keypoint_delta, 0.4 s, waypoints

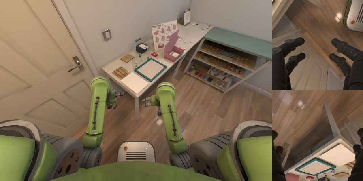R 130 583 286, 0 97 26, -100 0 0, 126, tips 19 -85 140, 18 85 140, -18 85 140, -18 -85 140. L -163 580 307, 2 98 21, 8 21 -97, 53, tips 18 35 147, 18 -34 147, -18 -35 147, -18 35 147. Base. Head 0 56. Camera 732, 0 82 57, 100 0 0

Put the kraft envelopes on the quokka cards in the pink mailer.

R499500501500500499500500499t500500500i500499500m500499500r500501500 L499501501500500495500498504t500500500i500500500m500500500r500500500 B548571440
